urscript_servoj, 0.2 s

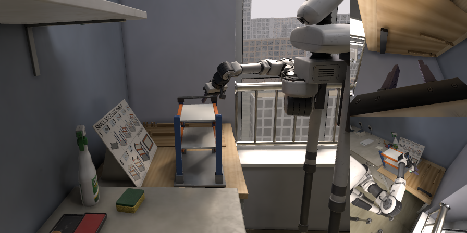R joints 101 103 -75 133 -111 91 -92, 606 -300 222, 37 -54 -75, 82 57 0, 49. Torso joints 673. Base. Camera 596 1189 579, 12 -95 -28, -99 -11 -5
servoj([1.7704, 1.8015, -1.3016, 2.3141, -1.9395, 1.5834, -1.6080])
rq_move(141)
set_torso([0.673])
set_base([0.000, 0.000, 0.0000])

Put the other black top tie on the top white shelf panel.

servoj([1.7745, 1.7878, -1.4193, 2.2937, -2.0255, 1.6142, -1.4928])
set_base([0.000, 0.000, 0.0001])
